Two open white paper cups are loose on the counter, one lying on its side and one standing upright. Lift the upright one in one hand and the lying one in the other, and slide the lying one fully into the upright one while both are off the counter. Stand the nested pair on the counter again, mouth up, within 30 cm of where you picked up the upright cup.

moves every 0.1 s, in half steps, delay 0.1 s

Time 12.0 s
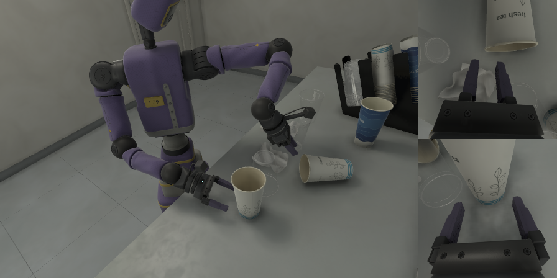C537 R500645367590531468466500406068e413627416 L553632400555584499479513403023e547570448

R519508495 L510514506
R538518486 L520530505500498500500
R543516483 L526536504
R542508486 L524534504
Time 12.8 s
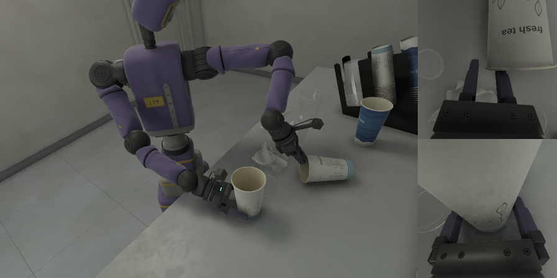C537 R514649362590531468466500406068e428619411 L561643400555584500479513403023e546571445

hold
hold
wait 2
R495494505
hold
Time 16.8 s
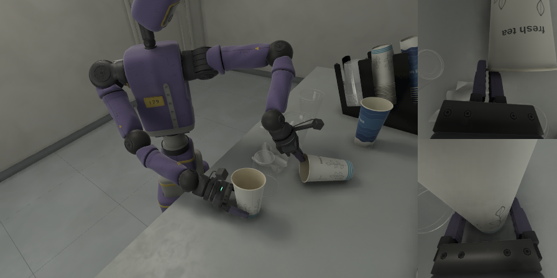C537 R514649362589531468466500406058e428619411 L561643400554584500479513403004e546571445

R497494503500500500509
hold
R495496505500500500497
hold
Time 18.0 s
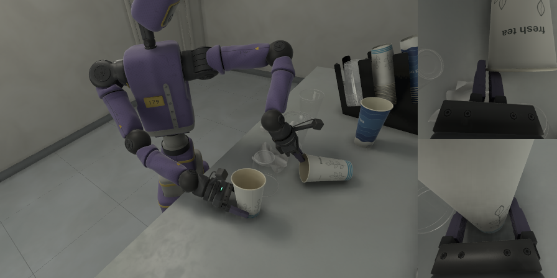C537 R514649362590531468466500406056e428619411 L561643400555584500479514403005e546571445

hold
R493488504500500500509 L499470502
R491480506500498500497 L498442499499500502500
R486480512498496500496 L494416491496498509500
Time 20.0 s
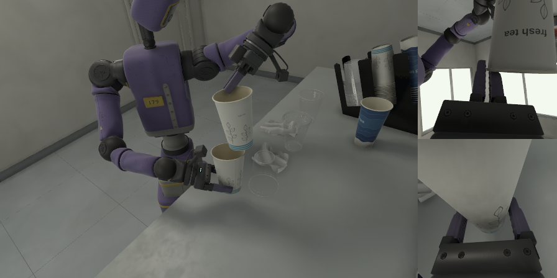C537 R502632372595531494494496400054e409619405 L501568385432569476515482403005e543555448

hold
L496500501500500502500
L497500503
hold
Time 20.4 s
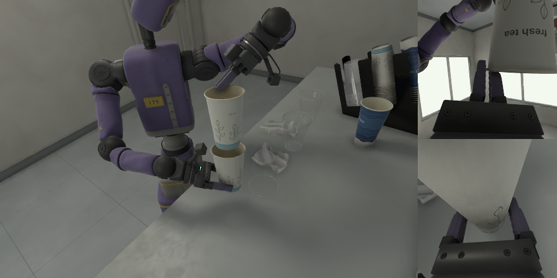C537 R502631372595531494494496400054e409618405 L498567385426563476517483403005e544556448

hold
hold
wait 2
R499498502 L496500501
hold
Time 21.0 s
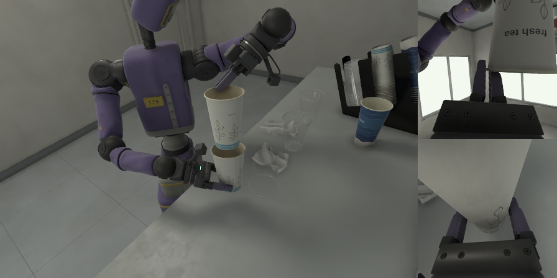C537 R502631371595531494494496400054e409618405 L498567385426563476517483403005e544556448

L497500503
hold
hold
L499514502508500498500
L500532500514500499500
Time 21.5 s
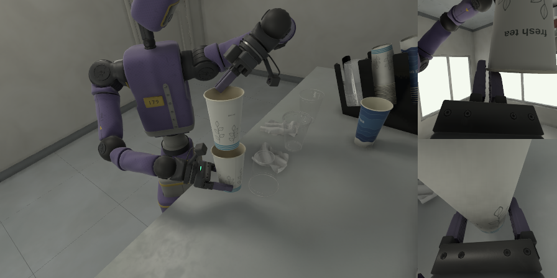C537 R502631371595531494494496400054e409618405 L498567385426563476517484403005e544556448

L500554498
L498572500
R499498502 L498570500e508532500
L498560500e505524497
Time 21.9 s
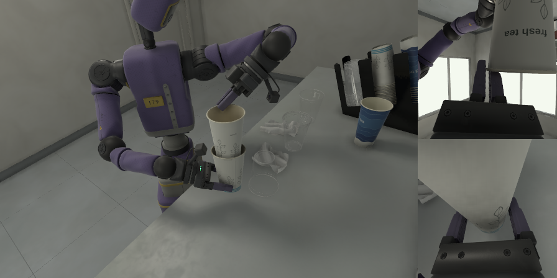C537 R502631371595531494494496400054e409618405 L498579384426565480517489402005e545560447

L498548500e503516495
L497536503
R497498503500500500509 L497530503
R497496505500498498509 L499528502
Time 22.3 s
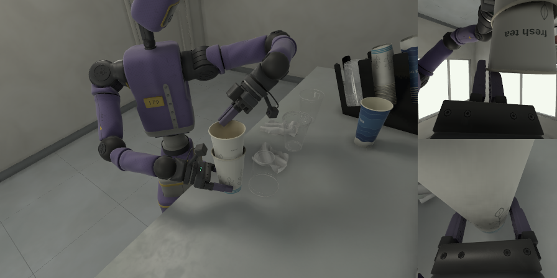C537 R502631371595531494494496400057e409618404 L498591383426565480517489402005e546564448

R499496504500500498509 L498528500
R499496502500500500509 L496528501
R497496503500500500509 L496526501
R497496503500500498509 L499526502
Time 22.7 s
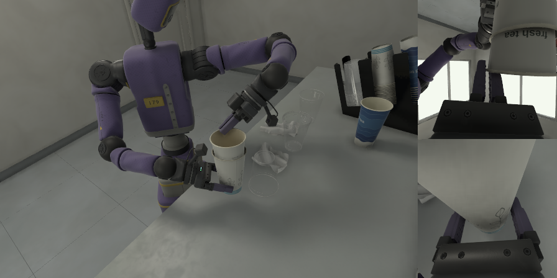C537 R502631371595531494495496400060e409618404 L498597383426565480517489402005e546566448

R497496503500500498509 L499522502
R499496502500500500509 L497516503
R497496503500500500509 L496508501
R497498505500500500509
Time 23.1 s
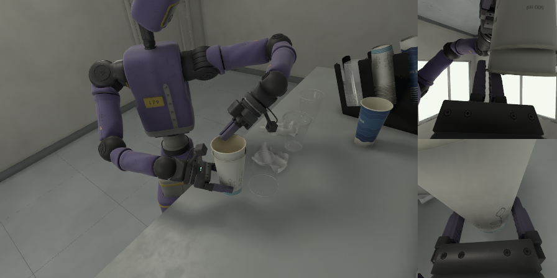C537 R502631371595531494495496400063e409618404 L498602383426565480517489402005e546567447

R497498505500500500509 L499500502
hold
R499498502498500499509
L497506503
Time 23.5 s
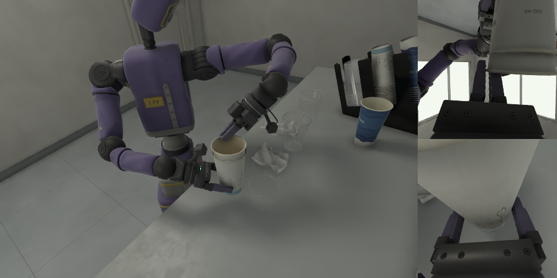C537 R502631371595531494495496400064e409618404 L498602383426565480517489402005e546567447

R497498503500500500500 L497514503
R497496503500500500509 L497510503
R499496502500500500509
hold
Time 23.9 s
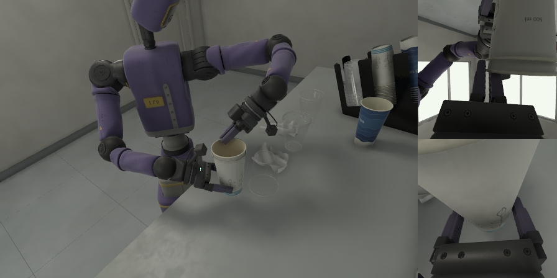C537 R502631371595531494495496400065e409618405 L498604383426565480517489402005e546567447

R497496503500500500509
R497498503
L499500502500500500514
R499498502500500500509
hold
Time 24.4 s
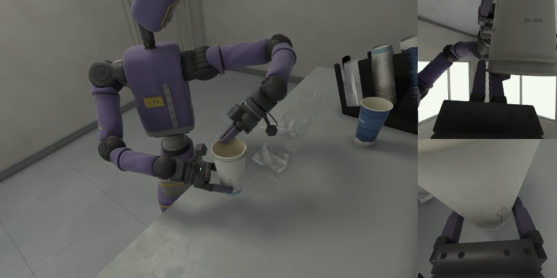C537 R502631371595531494495496400065e409618404 L498605383426565480517489402005e546567447

L497498505
R497498503500500500509
hold
R497496505500500498509
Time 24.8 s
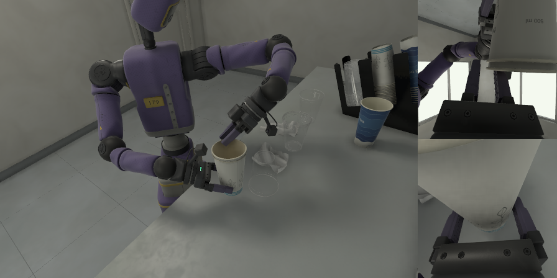C537 R502631371595531494495496400066e409618404 L498605383426565480517489402019e546567447

hold
R499498502500500500509
hold
hold
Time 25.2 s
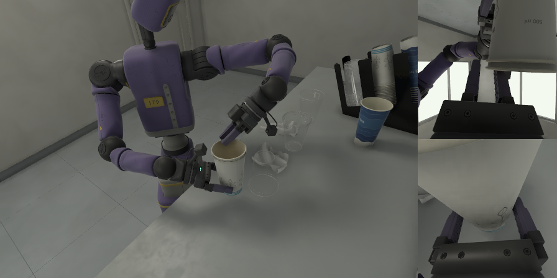C537 R502631371595531494495496400066e409618405 L498605383426565480517489402019e546567447

L510472508500500500540
R497502503500500500509 L523448511500500500540
R494526508504502501500 L523450511500500500540
R491552515508504500500 L515464509500500500540
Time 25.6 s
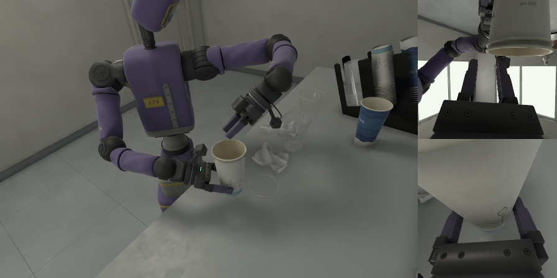C537 R502632372595531494495497400067e409618405 L501598384426565480517489402033e546568449

R493560520506502500500 L503480505500500500528
R495552522504500501500
R496538516 L496498501
R496524509
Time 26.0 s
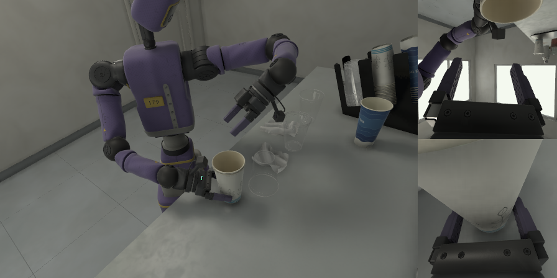C537 R501644375595532494493501400067e410623409 L503594384426565480517489402068e546567450

R497510505
hold
R499498502
hold
R499498502500500500510
hold
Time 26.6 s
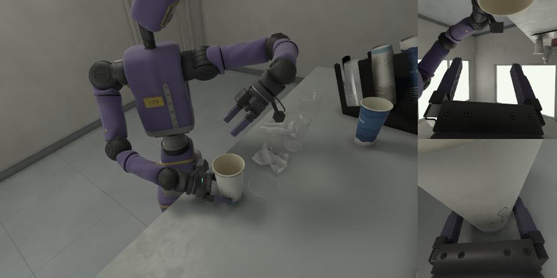C537 R501647376595532494493501400067e410624411 L502594384426565480517489402068e546567449

hold
hold
R497498503
hold
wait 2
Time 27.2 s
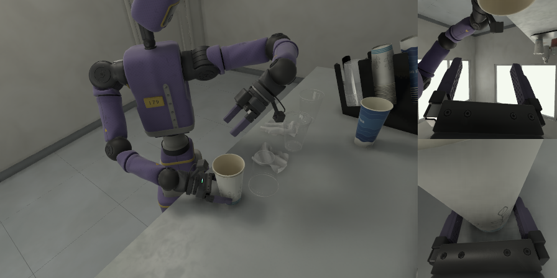C537 R501647376595532494494501400068e410624411 L503594384426565480517489402068e546567449

hold
R480496503
R460494504500502498500
R435490506
R419488508
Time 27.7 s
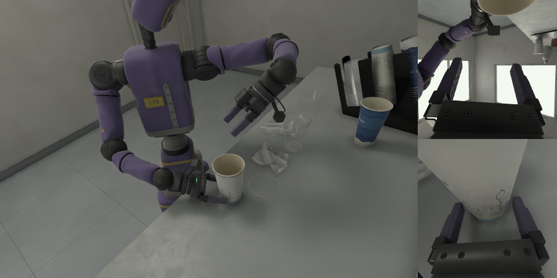C537 R495646376595531493493501400068e406625412 L503595384426565480517489402068e546567449

R416484509
R419480508
R432478507
R448478507
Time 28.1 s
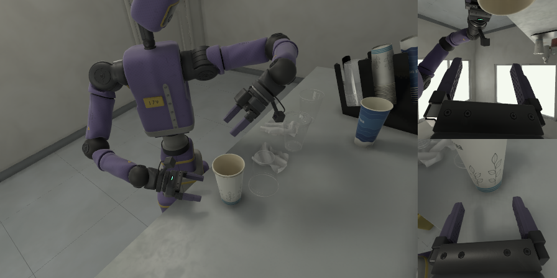C537 R477643377595531493492501400068e390624415 L502594384426565480517489402068e546567449

R472484505
hold
hold
hold
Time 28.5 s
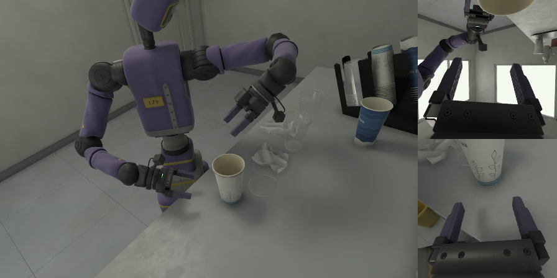C537 R473641378595531493493501400068e384622416 L503595384426565480517489402068e546567449

hold
hold
hold
hold
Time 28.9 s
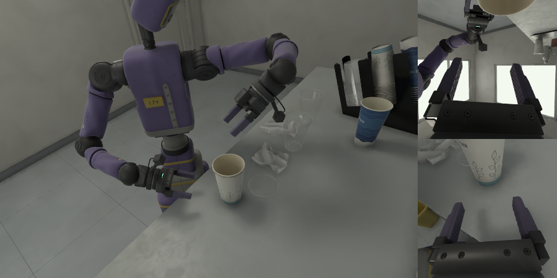C537 R473641378595531493493501400068e384622416 L502594384426565480517489402068e546567449

hold
hold
hold
hold
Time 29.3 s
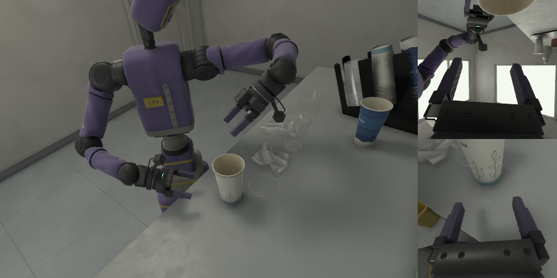C537 R473641378595531493493501400068e384622416 L503594384426565480517489402068e546567449

done
